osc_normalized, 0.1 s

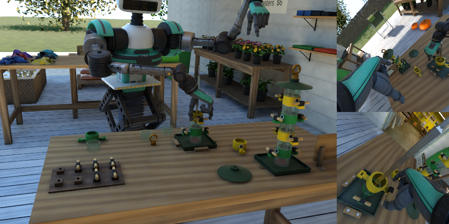R 566 35 140, -2 1 -100, 30 96 0, 47, tips 15 4 124, 15 88 125, 7 44 71, -10 40 61, -22 40 56. L 557 301 480, 0 -1 -100, -88 48 0, 72, tips 15 12 123, 15 -106 124, 6 -43 74, -10 -40 66, -21 -39 60. Base. Camera 1486 -736 546, -79 52 -31, 54 84 3

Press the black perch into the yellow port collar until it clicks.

[0.000, 0.000, 0.050, 0.000, 0.000, 0.000, 0.01, 0.000, 0.000, 0.000, 0.000, 0.000, 0.000, 0.000, 0.000, 0.000, 0.002, -0.009, 0.009, 0.000, 0.000, 0.000, 0.000, 0.000, 0.000, 0.000, 0.000, 0.000, -0.49, 0.000, 0.000, 0.000, 0.000, 0.000, 0.000, 0.000, 0.000, 0.000, 0.000, 0.000, 0.000, 0.000, 0.000, 0.000, 0.000, 0.000, 0.000]
